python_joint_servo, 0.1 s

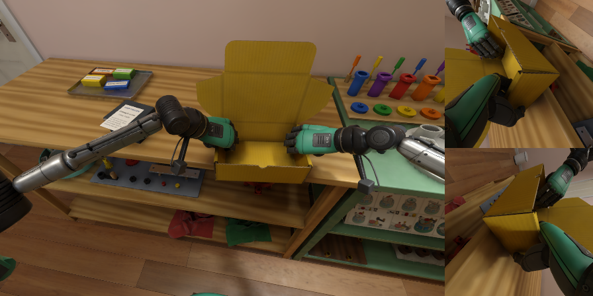R joints 56 54 -67 98 93 -35 -80, 547 -129 885, 58 10 -81, -9 99 6, 4, tips 14 42 123, 21 61 123, 4 62 125, -12 64 121, -27 64 109. L joints 46 46 -54 111 51 -58 -38, 512 104 898, 49 19 -85, -17 98 12, 17, tips 14 -39 122, 21 -72 125, 4 -70 125, -12 -70 121, -28 -72 109. Torso joints 282. Base. Head 10 43. Camera 117 15 1335, 66 13 -74, 17 -98 -1
right.servo_j([0.982, 0.951, -1.170, 1.715, 1.619, -0.617, -1.403])
right.gripper.move(0.004)
right.move_thumb(0.014, 0.042, 0.123)
right.move_index(0.021, 0.061, 0.123)
right.move_middle(0.004, 0.062, 0.125)
right.move_ring(-0.012, 0.064, 0.121)
right.move_little(-0.027, 0.064, 0.109)
left.servo_j([0.809, 0.800, -0.935, 1.945, 0.892, -1.020, -0.666])
left.gripper.move(0.017)
left.move_thumb(0.014, -0.039, 0.122)
left.move_index(0.021, -0.072, 0.125)
left.move_middle(0.004, -0.070, 0.125)
left.move_ring(-0.012, -0.070, 0.121)
left.move_little(-0.028, -0.072, 0.109)
torso.move(0.282)
base.move(0.000, 0.000, 0.000)
head.move(0.176, 0.750)

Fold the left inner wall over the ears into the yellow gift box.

right.servo_j([0.972, 0.946, -1.178, 1.709, 1.605, -0.599, -1.411])
right.gripper.move(0.000)
right.move_thumb(0.016, 0.065, 0.112)
right.move_index(0.021, 0.053, 0.121)
right.move_middle(0.004, 0.053, 0.122)
right.move_ring(-0.012, 0.063, 0.121)
right.move_little(-0.028, 0.063, 0.109)
left.servo_j([0.774, 0.834, -0.906, 1.955, 0.937, -0.942, -0.683])
left.gripper.move(0.000)
left.move_thumb(0.018, -0.063, 0.111)
left.move_index(0.020, -0.058, 0.121)
left.move_middle(0.005, -0.059, 0.122)
left.move_ring(-0.012, -0.068, 0.121)
left.move_little(-0.028, -0.070, 0.109)
head.move(0.176, 0.748)
